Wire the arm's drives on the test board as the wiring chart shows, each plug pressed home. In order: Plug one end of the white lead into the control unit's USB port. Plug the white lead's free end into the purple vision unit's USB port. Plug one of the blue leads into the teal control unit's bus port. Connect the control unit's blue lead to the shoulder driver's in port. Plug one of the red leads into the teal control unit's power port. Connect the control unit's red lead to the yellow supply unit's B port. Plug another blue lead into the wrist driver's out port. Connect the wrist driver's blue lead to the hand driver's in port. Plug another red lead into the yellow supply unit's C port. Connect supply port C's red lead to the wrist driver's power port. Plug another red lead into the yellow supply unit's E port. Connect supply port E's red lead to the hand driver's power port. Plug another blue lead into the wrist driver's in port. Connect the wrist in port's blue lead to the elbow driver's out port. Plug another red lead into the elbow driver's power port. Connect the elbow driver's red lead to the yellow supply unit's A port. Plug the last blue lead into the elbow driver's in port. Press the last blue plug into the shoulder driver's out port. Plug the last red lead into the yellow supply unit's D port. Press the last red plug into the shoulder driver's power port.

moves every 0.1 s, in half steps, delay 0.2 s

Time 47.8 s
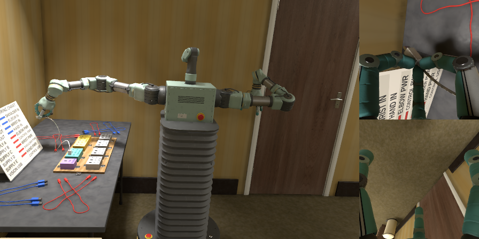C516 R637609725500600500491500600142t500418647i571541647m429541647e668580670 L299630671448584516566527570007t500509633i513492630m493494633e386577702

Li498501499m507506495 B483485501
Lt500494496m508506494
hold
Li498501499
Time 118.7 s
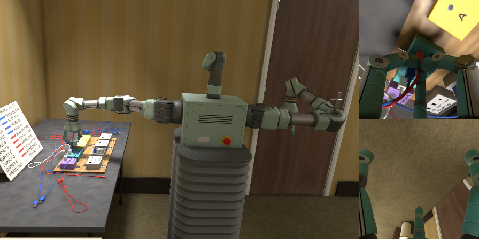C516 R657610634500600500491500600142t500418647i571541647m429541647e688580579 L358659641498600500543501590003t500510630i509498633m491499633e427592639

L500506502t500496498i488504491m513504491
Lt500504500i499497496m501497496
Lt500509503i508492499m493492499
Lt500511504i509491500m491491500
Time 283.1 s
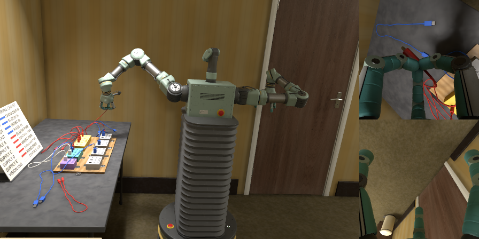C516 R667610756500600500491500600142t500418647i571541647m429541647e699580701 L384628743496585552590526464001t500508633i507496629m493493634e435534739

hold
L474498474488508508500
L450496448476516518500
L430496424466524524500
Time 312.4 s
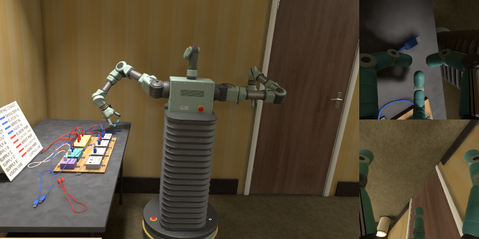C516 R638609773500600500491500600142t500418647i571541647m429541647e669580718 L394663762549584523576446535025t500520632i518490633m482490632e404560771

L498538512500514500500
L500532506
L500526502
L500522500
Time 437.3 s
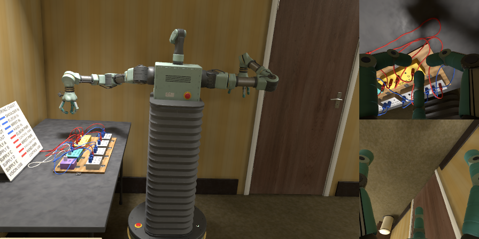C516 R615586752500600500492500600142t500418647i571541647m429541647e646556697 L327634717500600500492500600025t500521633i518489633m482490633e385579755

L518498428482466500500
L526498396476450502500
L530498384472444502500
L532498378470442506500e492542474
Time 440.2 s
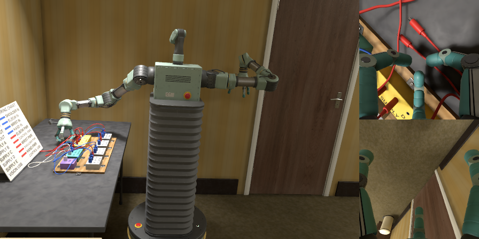C516 R615586752500600500492500600142t500418647i571541647m429541647e646556697 L330670674509586449408526528025t500520633i518489633m482490633e387609736

L506516462
L506506462
L506502466
L506502472
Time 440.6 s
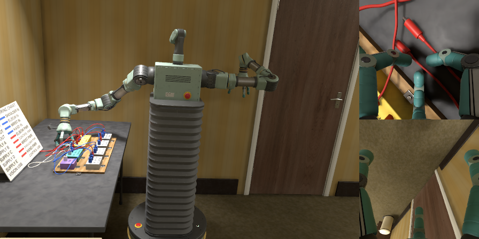C516 R615586752500600500492500600142t500418647i571541647m429541647e646556697 L331676669508586449407525528025t500520633i518489633m482490633e386613732

L504502478
L504502486t500500501
hold
hold
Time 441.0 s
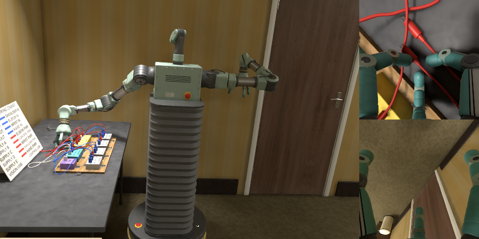C516 R615586752500600500492500600142t500418647i571541647m429541647e646556697 L332676664508586449407525528024t500520632i518489633m483491632e386614730

hold
L502502496m500498501
L504504488500500498500
L506506482
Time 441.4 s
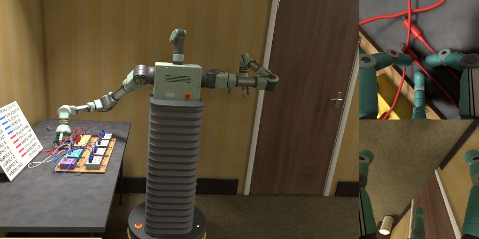C516 R615586752500600500492500600142t500418647i571541647m429541647e646556697 L332676664508586449407525528024t500520633i518489633m483491632e386614729

L506506484
L506506490
Lt500496500i495503499m504501500
Lm504502500
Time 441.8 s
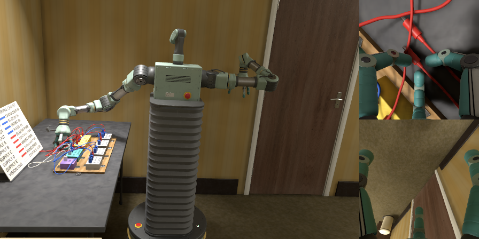C516 R615586752500600500492500600142t500418647i571541647m429541647e646556697 L332676662509586450407525528023t500519632i518489633m484491632e385614728

Lt500496500i496503500m504502500
Lt500497500i496502500m504502500
Lt500497501i501500501m504502501
Lt500497500m504502500
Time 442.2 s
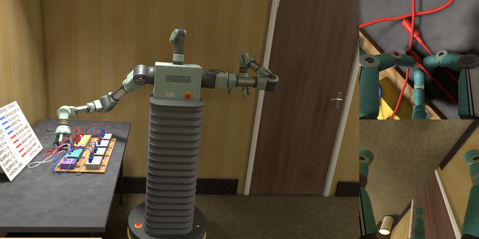C516 R615586752500600500492500600142t500418647i571541647m429541647e646556697 L333676661509586450407525528015t500515632i514492632m487493632e385614728

Lt500496501m504503500
Lt500501500i500500501m501501499
Lt500498499i496502499m503502498
Lt500497497i494504497m505504496
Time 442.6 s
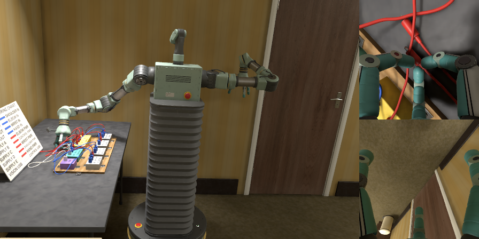C516 R615586752500600500492500600142t500418647i571541647m429541647e646556697 L333676661508586449407526528010t500512633i514492632m491495633e386615728

hold
L500502500
L500500504
L498500512m505503496
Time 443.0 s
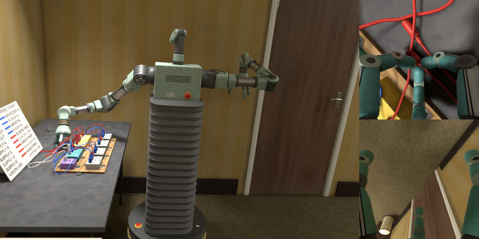C516 R615586752500600500492500600142t500418647i571541647m429541647e646556697 L333676661508586449407526528008t500512632i512493631m492495633e386615728

L496500522t500497499
L494500530
L494496534
L494490530
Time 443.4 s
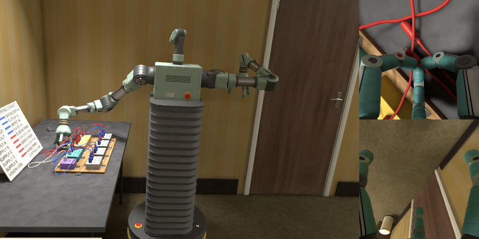C516 R615586752500600500492500600142t500418647i571541647m429541647e646556697 L333676663509586449407526528006t500511632i510495630m492495633e386614729

L496480522i499500501m504504497
L498468510t500498499i500499501m504503497
L500454502
L500442498i500500501
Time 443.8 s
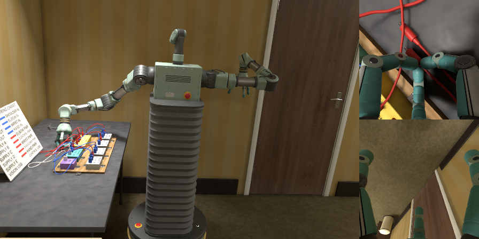C516 R615586753500600500492500600142t500418647i571541647m429541647e646556697 L332675669509586449407526528005t500511632i510495630m493495633e386612732

L500446498
L502466498
hold
hold
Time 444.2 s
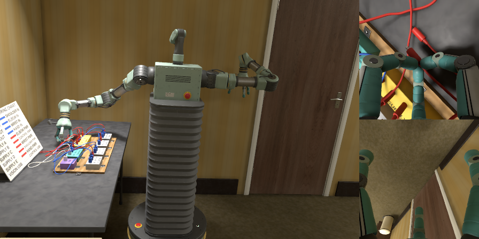C516 R615586752500600500492500600142t500418647i571541647m429541647e646556697 L331666669509586450407526528005t500511632i510495631m493494633e385608736

hold
L500460498t500497498i498501499m505504496e496490508
L500424498502502498500t500495497i497502498m506505495
L502400498516508494500i496502498m507505495
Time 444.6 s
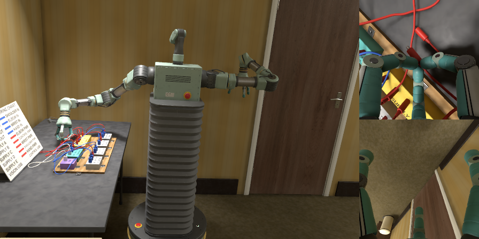C516 R615586752500600500492500600142t500418647i571541647m429541647e646556697 L332665669509586449407526528005t500511632i510495631m493494633e385607736

L506400500532514488500i496502498m507506494
L514408506546518484500t500494496i496502498m508506493
L524418516550522482500i496502498m509507493
L536434530552524484500t500493496m509507492
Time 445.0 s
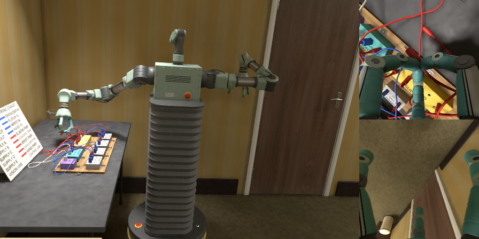C516 R615586753500600500492500600142t500418647i571541647m429541647e646556697 L332650670510590457410526534002t500510632i507496629m493494633e380598739

L548450542552524488500i496502498
L556470550554524490500m510508492e482436502
L560488552554524490500
L560506552554524492500
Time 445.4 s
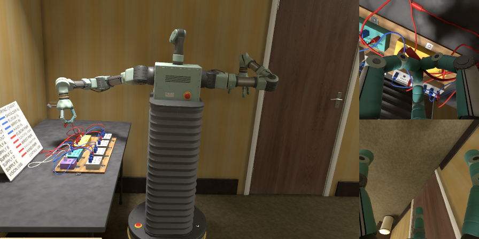C516 R615586752500600500492500600142t500418647i571541647m429541647e646556697 L338637675515598485419520555001t500510632i507497629m494494633e372581739

L558520550554524494500
L550542542556524498500
L540558532552522500500
L524566520536514500500
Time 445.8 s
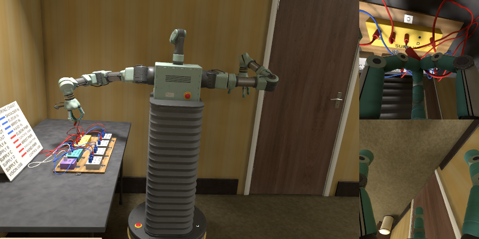C516 R615586752500600500492500600142t500418647i571541647m429541647e646556697 L349637686520597516430503571001t500510632i507497629m494494633e370573738

L512562510e496534478
L504542502504502500500
Lt500493495i495502497
Lt500495497i498500499m507507494
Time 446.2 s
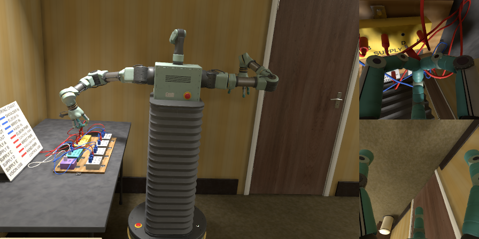C516 R615586752500600500492500600142t500418647i571541647m429541647e646556697 L355648692523590537437485576001t500510632i507497629m494494633e366574731

hold
hold
hold
L498510498506500498500
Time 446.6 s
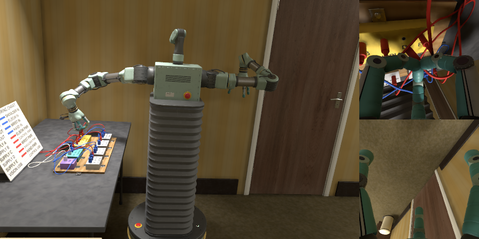C516 R615586753500600500492500600142t500418647i571541647m429541647e646556697 L355651692523590537437484576001t500510633i507497629m494494634e367576731

L496520498512498496500
L496522496512498496500
L496518496510498498500
L502512500t500494496i497500498m508507493
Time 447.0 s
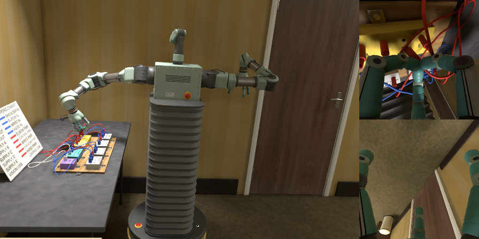C516 R615586753500600500492500600142t500418647i571541647m429541647e646556697 L355653692524589540437483576001t500510633i507497629m494494634e366577728

L506510502t500493496i496501498m509508492
L508508502t500492495i496501497m510508491
L508508502
L508506500
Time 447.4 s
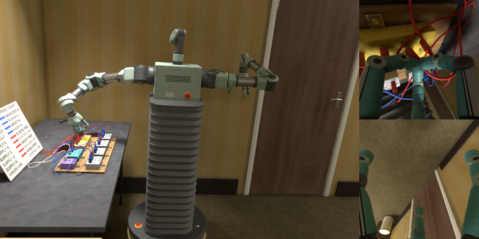C516 R615586752500600500492500600142t500418647i571541647m429541647e646556697 L354655692524587544436480574001t500510633i506498629m494494633e364577725

L508508500
L506508502
L504508502
L500504498
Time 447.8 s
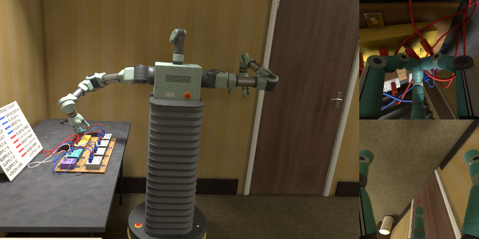C516 R615586752500600500492500600142t500418647i571541647m429541647e646556697 L355656692524587544436480574001t500509633i506498629m494494633e365578726

L498500494
L496500490
L494500486
L494500484
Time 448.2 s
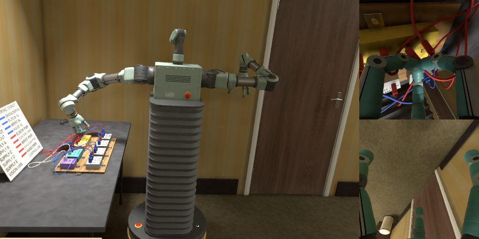C516 R615586752500600500492500600142t500418647i571541647m429541647e646556697 L355657692524587544436480574001t500509633i506498629m494494633e365578725

L494500484498500500500
L496500488486500506500
L498502494474500514500
L502500500468500518500
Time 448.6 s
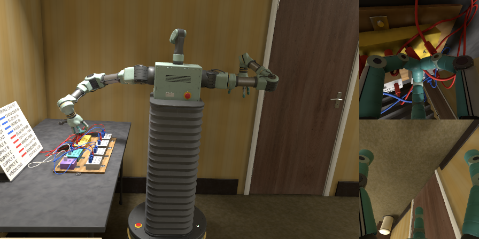C516 R615586752500600500492500600142t500418647i571541647m429541647e646556697 L354657690524587544437480575001t500509632i506498629m494494633e364578723

L502500502466500520500
L502498500464500520500e560540578
L502498500464500520500t500495497i498500499m507507494
L502498500464500520500
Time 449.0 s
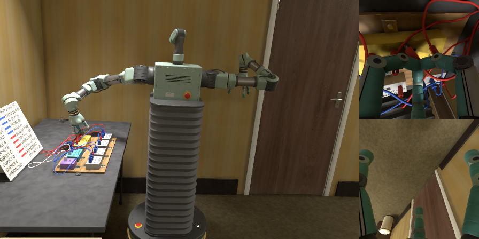C516 R615586753500600500492500600142t500418647i571541647m429541647e646556697 L354658689516595527438488578001t500509633i507498629m494494633e370582734

L502496500468500520500
L502496500478500514500
hold
hold
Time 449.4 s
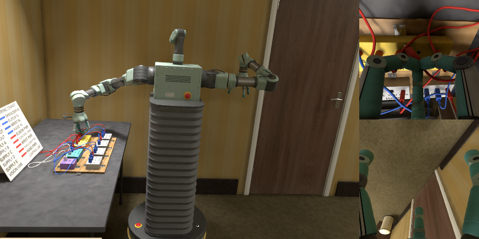C516 R615586752500600500492500600142t500418647i571541647m429541647e646556697 L354658689503600505439497579001t500509633i507498629m494494634e382590747

hold
hold
hold
hold
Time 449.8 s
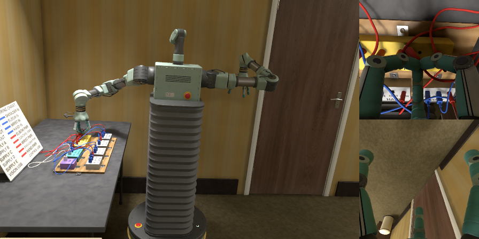C516 R615586752500600500492500600142t500418647i571541647m429541647e646556697 L354658689500600501439499579001t500509633i507497629m494494634e385591749

L500502500
hold
hold
hold
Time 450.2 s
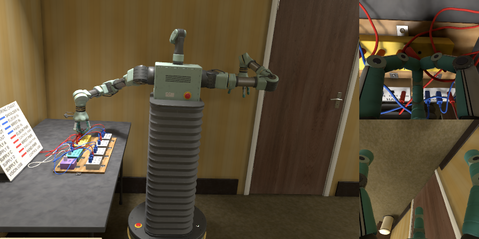C516 R615586752500600500492500600142t500418647i571541647m429541647e646556697 L354658689500600501439499579001t500509633i507497629m494494634e385591749

L502496500510500494500
L502492502520498486500
L502488502528498482500
L502488504530498480500
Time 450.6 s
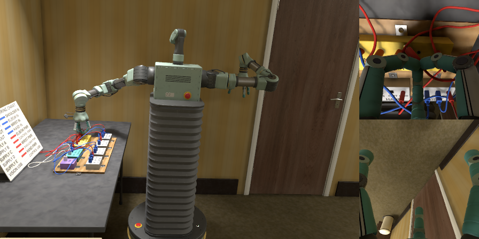C516 R615586753500600500492500600142t500418647i571541647m429541647e646556697 L354658689502600504439498579001t500509633i507497629m494494634e385591749

L502486504530500480500
L502486504530500480500
L502486502530500482500
L502486502530498482500
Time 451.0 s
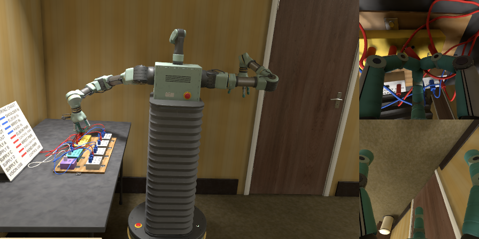C516 R615586752500600500492500600142t500418647i571541647m429541647e646556697 L355656690514596522438491578001t500509633i507497629m494494634e374583740

L502484502530498482500
L502484502528498482500
L500488500518500488500
L500494498508500494500
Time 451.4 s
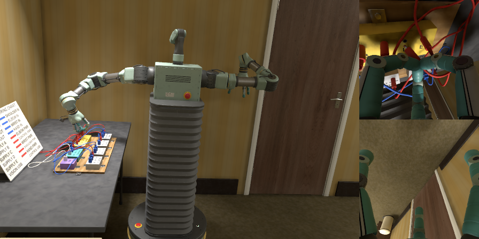C516 R615586752500600500492500600142t500418647i571541647m429541647e646556697 L355653692525588540435484575001t500509633i507497629m494494634e366576729

hold
hold
hold
hold
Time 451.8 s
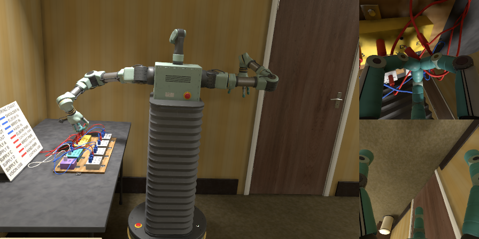C516 R615586752500600500492500600142t500418647i571541647m429541647e646556697 L355652692529585545435483574001t500509633i507497629m494494634e363574724

hold
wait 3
L496506496502500502500
L492512496
L492516494502500502500e500514492
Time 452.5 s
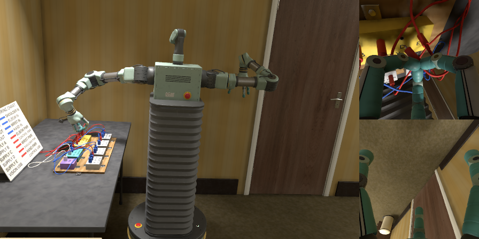C516 R615586752500600500492500600142t500418647i571541647m429541647e646556697 L355652692529585545435483574001t500509633i507497629m494494634e363574724

L494512496502500502500e500516492
L500510496
L504506500
L508506500
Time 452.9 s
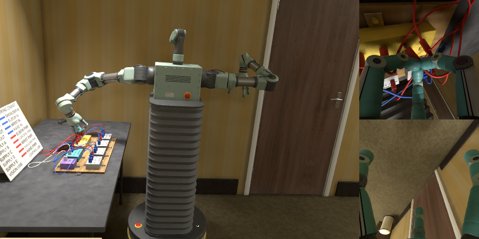C516 R615586752500600500492500600142t500418647i571541647m429541647e646556697 L354655691528584546435481574001t500509633i507497629m494494634e363576722

L508504500
L508504500
L506504502
L504506502
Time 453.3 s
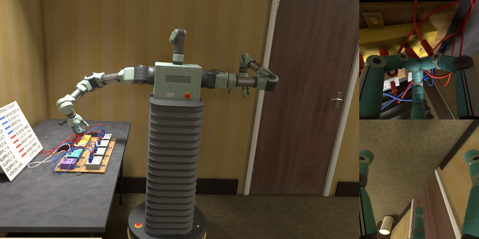C516 R615586752500600500492500600142t500418647i571541647m429541647e646556697 L355656692527585546435481573001t500509633i507497629m494494634e363577723

L502506502
L502504502t500494496i497501498m508508493
Lt500493496i496501498m509508492
Lt500493495i495502497m510509491
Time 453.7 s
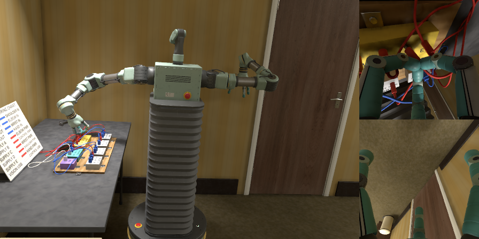C516 R615586752500600500492500600142t500418647i571541647m429541647e646556697 L355658692527584546435481573001t500509633i507497629m494494634e364578723

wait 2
L498502496
L498502494
L496502492
L496502492
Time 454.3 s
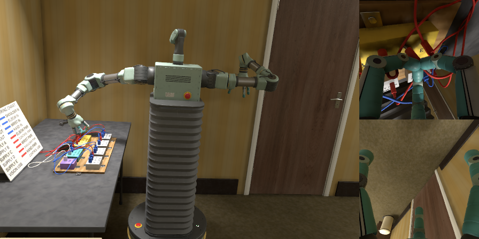C516 R615586752500600500492500600142t500418647i571541647m429541647e646556697 L355657692527584546435481573001t500509633i507497629m494494634e364578723

L496502490
L496502490
L494502490
L494502488
